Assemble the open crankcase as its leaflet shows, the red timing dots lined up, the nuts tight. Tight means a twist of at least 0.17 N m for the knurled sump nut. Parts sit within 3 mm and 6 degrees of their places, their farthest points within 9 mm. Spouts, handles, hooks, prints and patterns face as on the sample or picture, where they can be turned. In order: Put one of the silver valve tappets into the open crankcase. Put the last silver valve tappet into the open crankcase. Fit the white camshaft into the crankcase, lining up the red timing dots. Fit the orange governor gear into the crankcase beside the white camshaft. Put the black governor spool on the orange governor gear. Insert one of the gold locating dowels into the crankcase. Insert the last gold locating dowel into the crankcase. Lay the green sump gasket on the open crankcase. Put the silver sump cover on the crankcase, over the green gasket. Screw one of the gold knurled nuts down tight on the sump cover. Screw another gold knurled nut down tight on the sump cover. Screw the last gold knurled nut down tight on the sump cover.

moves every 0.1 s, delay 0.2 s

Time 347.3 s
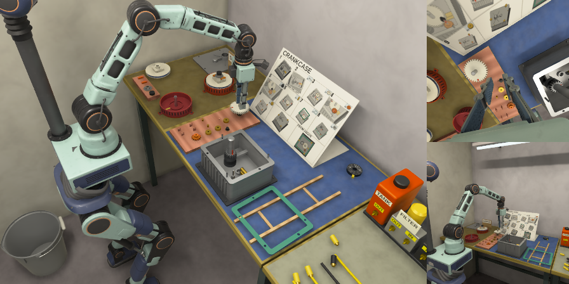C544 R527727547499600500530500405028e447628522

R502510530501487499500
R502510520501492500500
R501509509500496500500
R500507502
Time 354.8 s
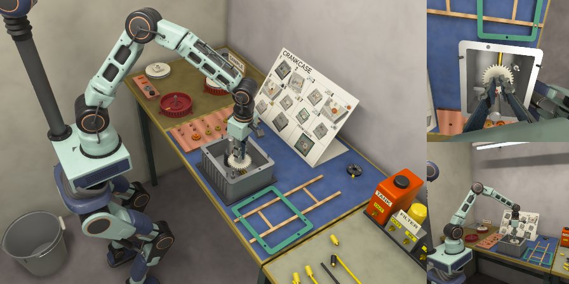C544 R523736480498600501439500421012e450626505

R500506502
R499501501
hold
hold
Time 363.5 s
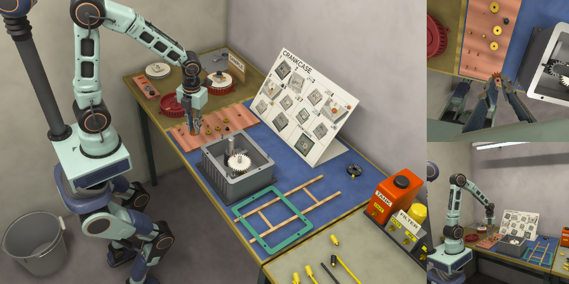C544 R482733514499600501587501452016e414610499

R530490458500499500500
R531495457500498500500
R531497457
R531498456499499499500
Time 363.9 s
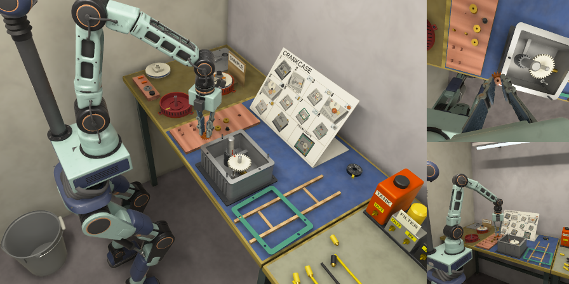C544 R494724498499600501589502454016e419611497

R531498457499499499500
R531498457499498500500
R526500464e529513496
R520504473
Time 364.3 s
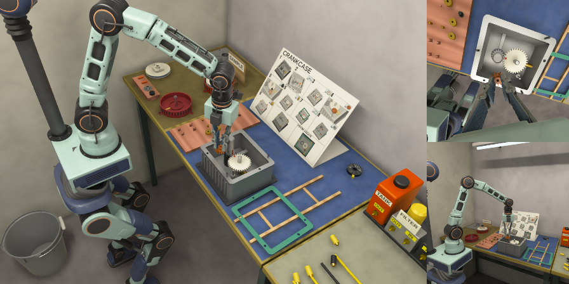C544 R507723479499600501589502455016e431615496

R511509484499499499500
R505512492
R501513499
R499513501
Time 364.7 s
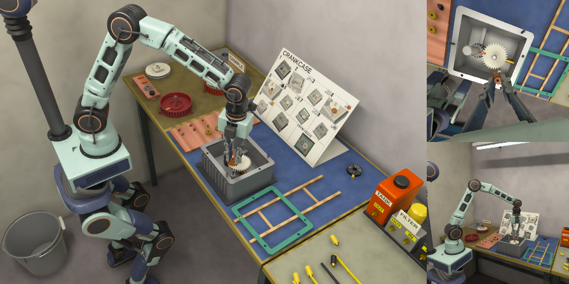C544 R516725467498600501590502457016e442620494

R500510500
R500506500
hold
hold
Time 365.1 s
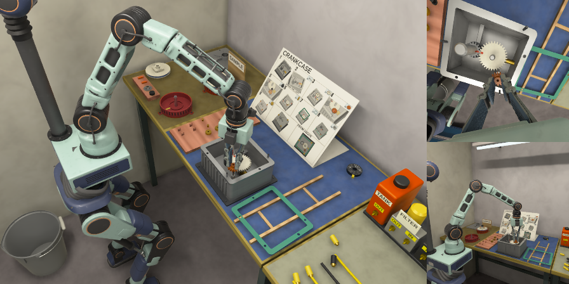C544 R517730467499600501590502457016e444621494

hold
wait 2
R501501500
R501503500500501499500
R500505500
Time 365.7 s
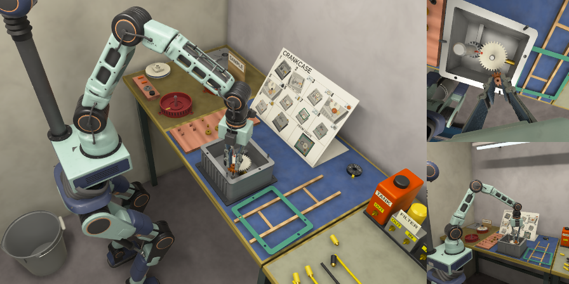C544 R517731467499600501590501457016e444621494

R499506500
R500508500
R500509500
R500509500
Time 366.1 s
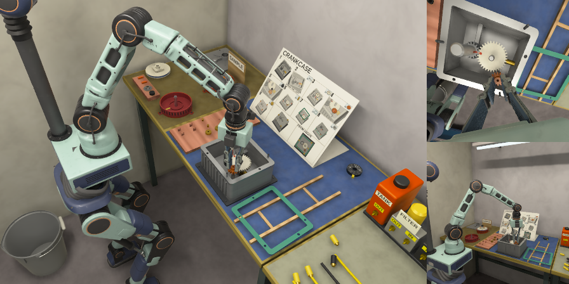C544 R517733467500600501590501456016e444621494

R500508500
R500507500
R500507500
R500506500
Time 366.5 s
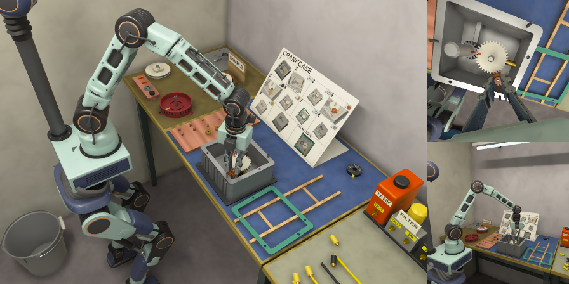C544 R517737467499600501590501457016e446623494

R500504500
hold
R500501500
hold
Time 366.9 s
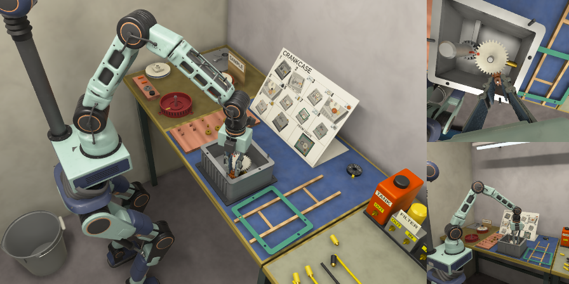C544 R517739467500600501590501457016e447623493

hold
R500501500500500500510
R500501500500500500507
hold
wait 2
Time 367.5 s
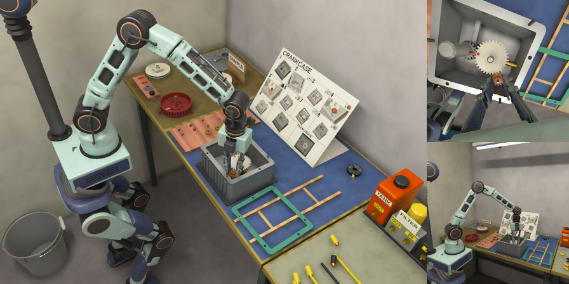C544 R517739467500600501590501457023e447623493

hold
R500496500
R500490500
R500480501500499500500
R500472503500498500500
R500466511500496500500
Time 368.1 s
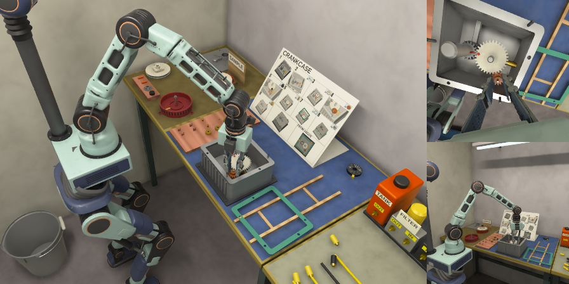C544 R517737467500600501590501457023e446623494

R499466521500494500500
R499472533500494500500
R499480542500494500500
R499489549500493501500
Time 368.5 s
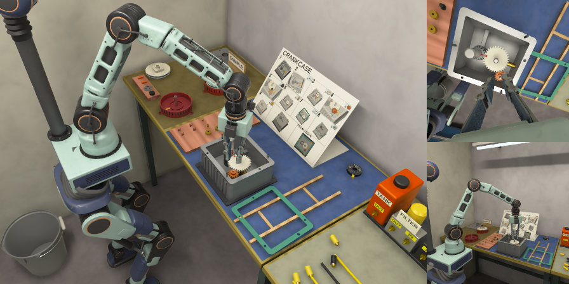C544 R516724471500600501592500462023e439619495

R498495552500493501500
R499499551501494500500
R499503550501494500500
R499510549500493500500
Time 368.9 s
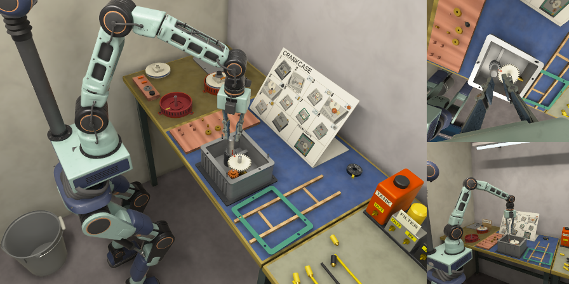C544 R516718491499600500596501471023e434617499

R498516549500493500500
R498522547501493500500
R499527543501494499500
R499532541500494500500
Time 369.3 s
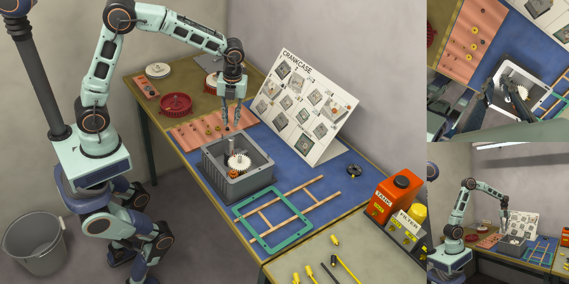C544 R515721513499600500598500481023e435617505

R499534537500493500500e514511520
R499536534501493499500e514512520
R499534529501495499500
R499528521500496500500
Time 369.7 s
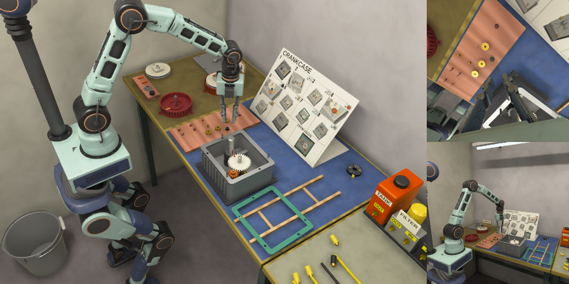C544 R515735530499600500600501490023e441622513

R500521512
R500513505
R500507501501499499500
hold
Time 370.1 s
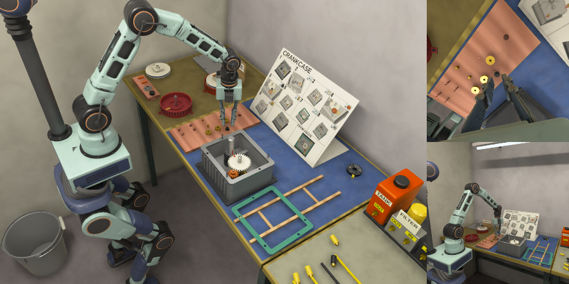C544 R514747540499600499600501496023e446627519

hold
hold
hold
hold
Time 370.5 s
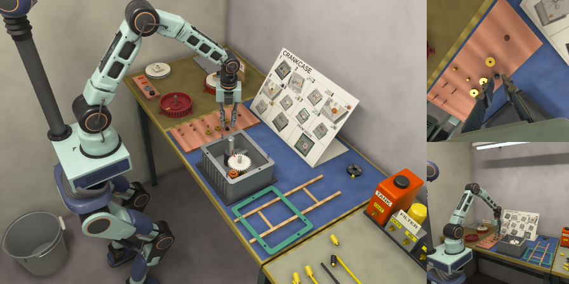C544 R514749540500600500600500497023e446627519

R499502500
R499505501
R499509502
R499511501
R499509500
R500506500
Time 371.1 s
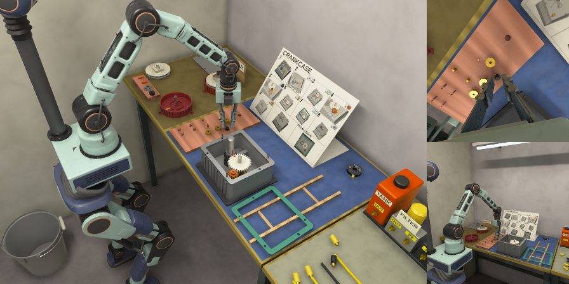C544 R514751540500600500600500497023e447628519

hold
hold
R500500500500500500483
hold
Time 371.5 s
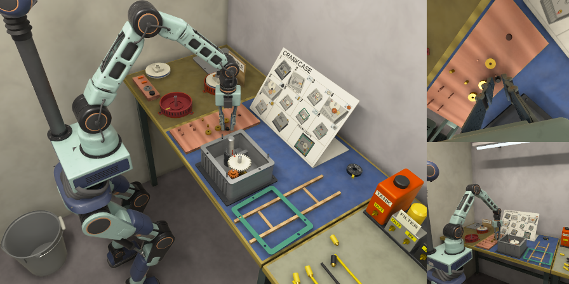C544 R514754541500600500600500497023e448629520

hold
hold
hold
hold
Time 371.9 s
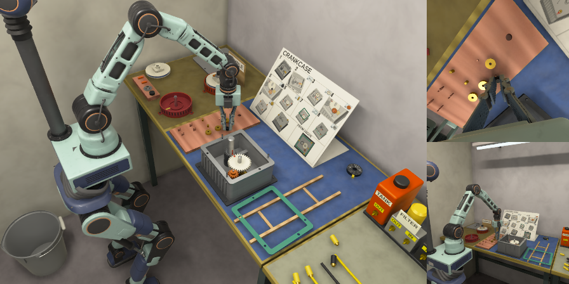C544 R514754541500600500600500497011e448629520

hold
hold
R500496500
R500490499500501500500
R500480497500502500500
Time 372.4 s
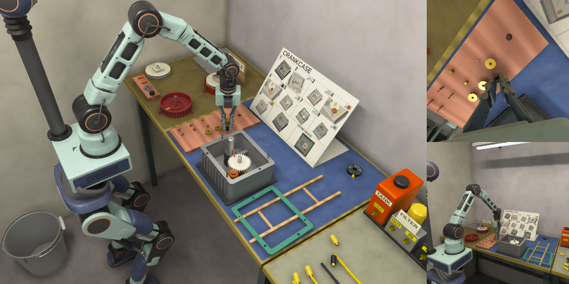C544 R514754541500600500600500497010e448629520

R500472492500503500500
R501465483500504501500
R501462473500506501500
R501461466500507501500
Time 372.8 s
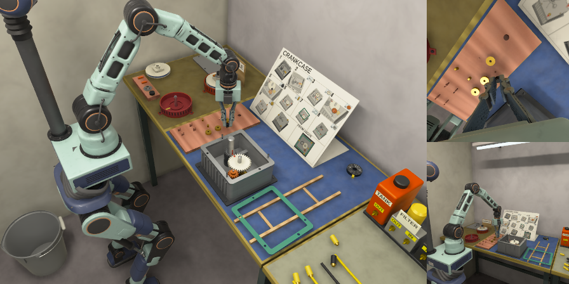C544 R514746539501600500600500495010e445625518

R501463463500507500500
R502466461500507500500
R502470458499507501500
R502475455499507501500
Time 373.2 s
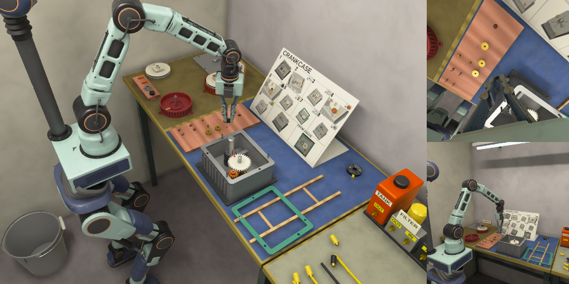C544 R514729526500600501599500485010e438619510

R502481452500507501500
R502488449500507500500
R502494448500507500500
R502499448499507500500
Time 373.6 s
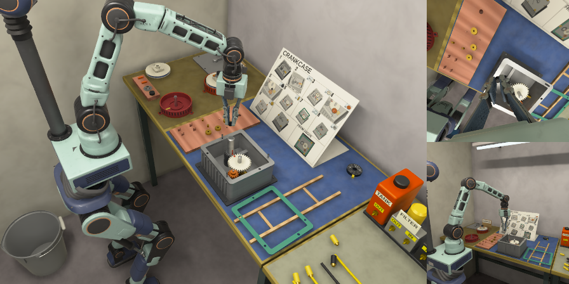C544 R515718507499600501597501475010e434616503

R502503448499507501500
R502510450499507501500
R502515454500507500500
R501518463500505500500
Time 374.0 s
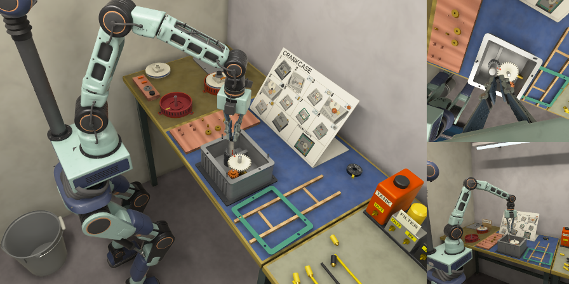C544 R516717484499600501594501465010e436617498

R501518474499504500500
R501517488
R500515496e506504503
R499514500
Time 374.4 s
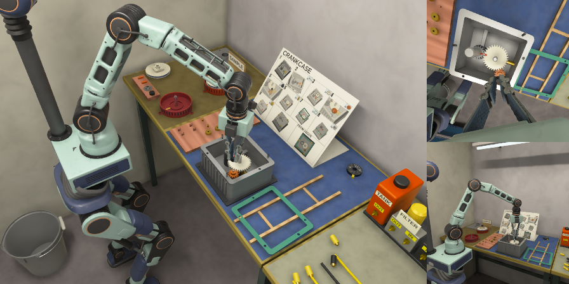C544 R517724468498600501590502457010e442620493

R500513501
R500509500
R500506500
R500503500
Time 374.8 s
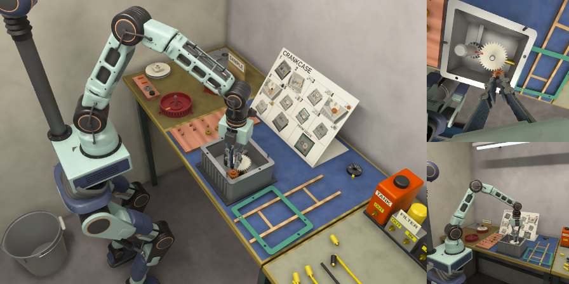C544 R517731467498600501590502457010e444621494

hold
hold
hold
hold
R500501500
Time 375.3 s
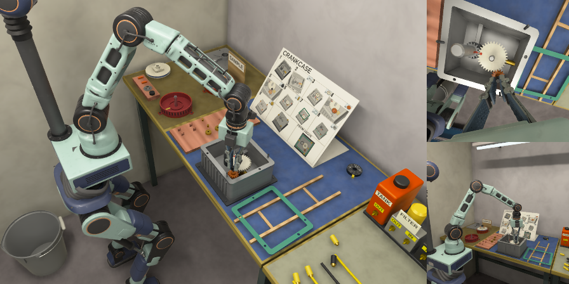C544 R517732467499600501590501457010e445622494

R500503500501500499500
R500505500
R501505500
R501506500500499500500
R500506500
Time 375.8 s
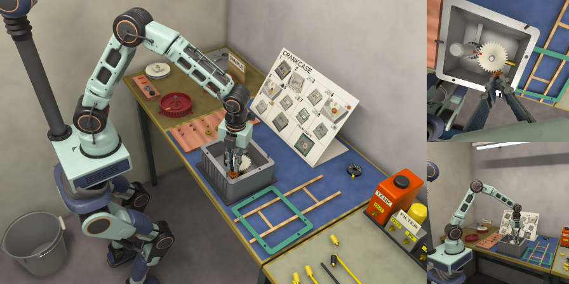C544 R517734467500600502590501457010e445622494

R500506500
R500504500
hold
hold
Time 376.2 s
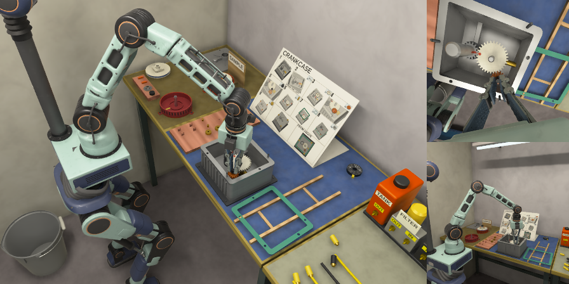C544 R517736467499600502590501457010e446623493

R500502500500500500510
R500502500500500500508
hold
hold
hold
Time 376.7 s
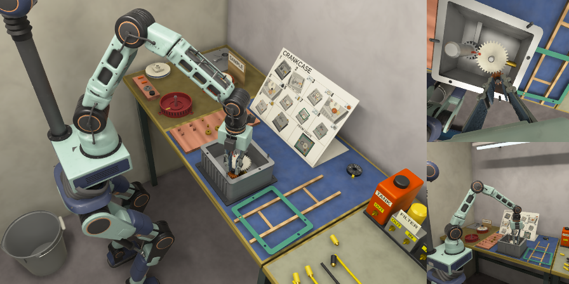C544 R517737467500600501590501457018e446623493

hold
R500496500
R500491501
R500480502
R499472506
R495468516
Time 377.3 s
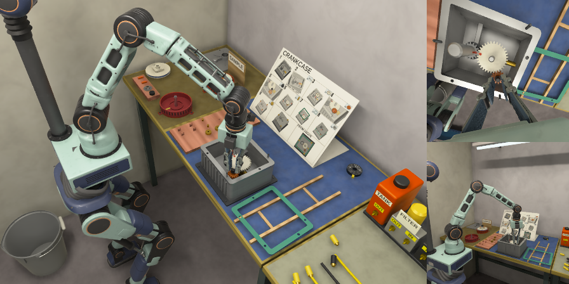C544 R517734467500600501590501457018e445622493

R492470527
R489477538
R487485546
R486492550500500500500
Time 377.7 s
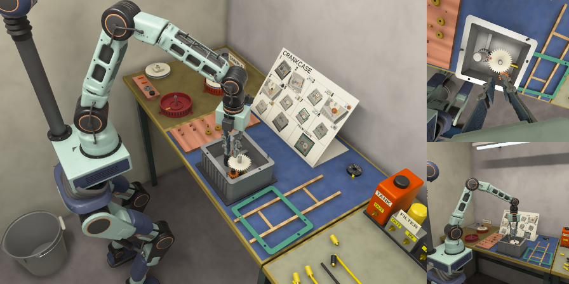C544 R514721475500600501590500457018e437618495

R485498551
R486504550
R486509550
R486515548
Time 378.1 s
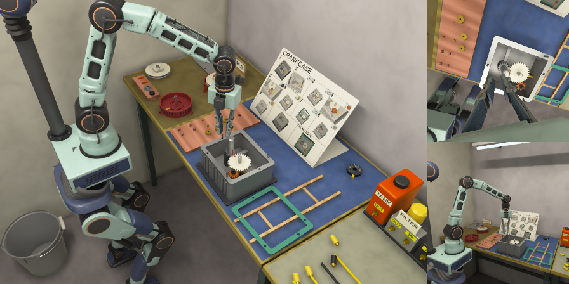C544 R508718497500600500590500457018e428614499

R486521546
R487526545
R488528544
R488529543
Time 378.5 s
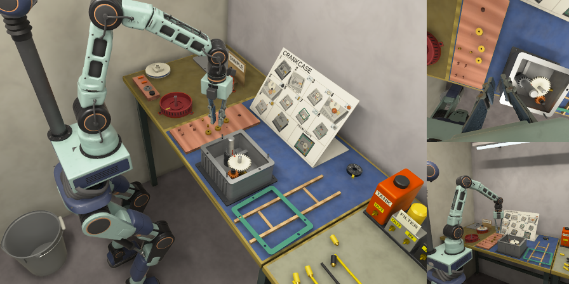C544 R502725517500600500590500457018e426614504

R488530542500500499500
R488529539
R489528536
R492524526501500500500
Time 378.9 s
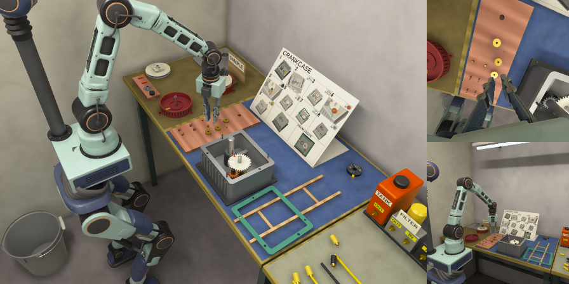C544 R497738535500600499590499457018e429616511

R496518515
R498512507
R499507502e502503506
hold
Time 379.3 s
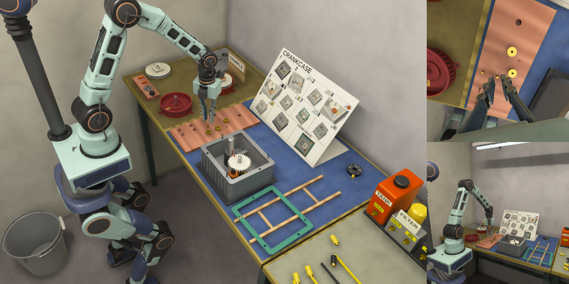C544 R494748545500600500590500457018e433619518

R501500500
hold
R500500500
hold
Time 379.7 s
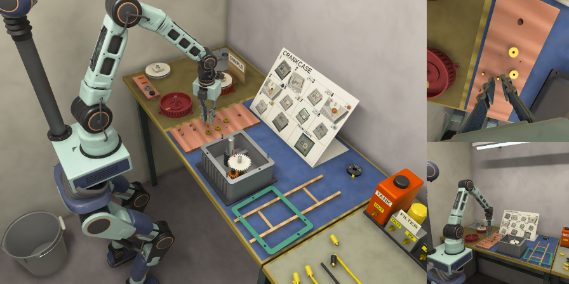C544 R494749545500600500590500457018e434620519

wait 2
R500503499
R499506498
R499510498
R499512498
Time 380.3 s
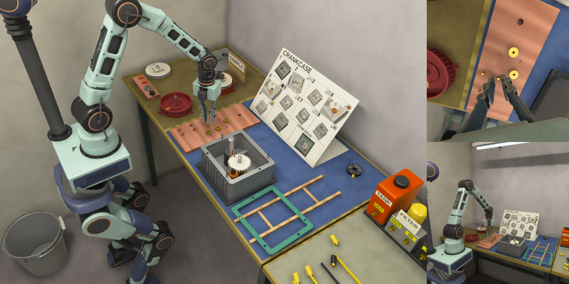C544 R494749545500600500590500457019e434620519

R500511499
R500507500
R500503500
hold
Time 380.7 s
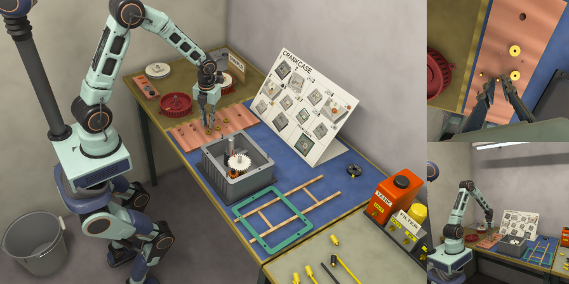C544 R493754545500600500590500457018e436622520

hold
R500500500500500500481
hold
hold
hold
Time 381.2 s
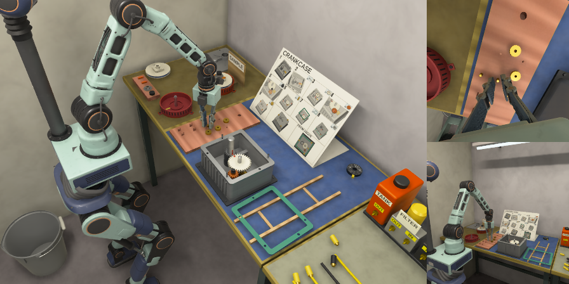C544 R493755545500600500590500457018e436622521

hold
hold
hold
hold
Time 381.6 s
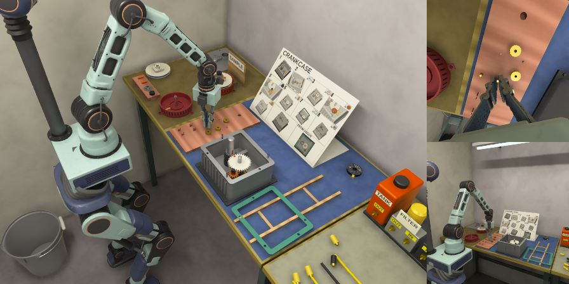C544 R493755545500600500590500457006e436622521

R500498500
R500495500
R500488499
R500480498
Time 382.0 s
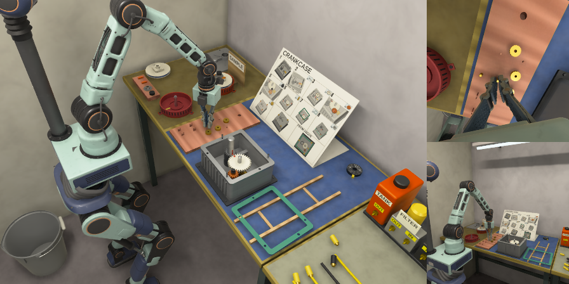C544 R493754545500600500590500457006e436622521

R500471491
R500467481
R501468468
R501471459
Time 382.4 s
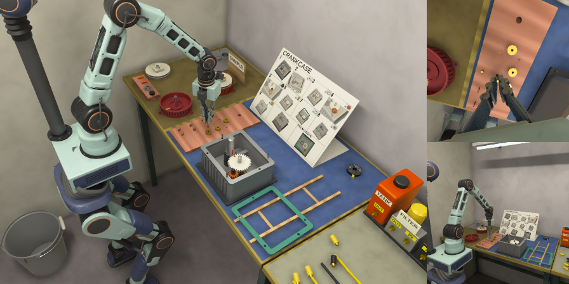C544 R493746543501600500590499457006e432619517

R501473455500500501500
R501474454
R501477452
R501481451
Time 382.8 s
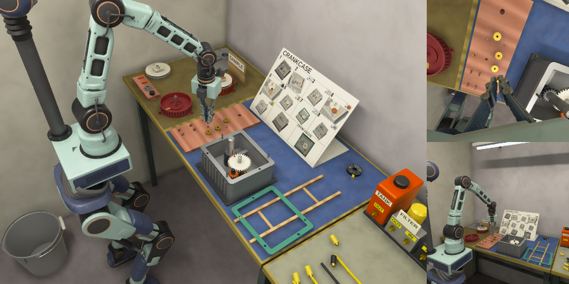C544 R494733527501600501590500457006e424613507

R501488449
R501494449
R501499451500500501500
R501502456
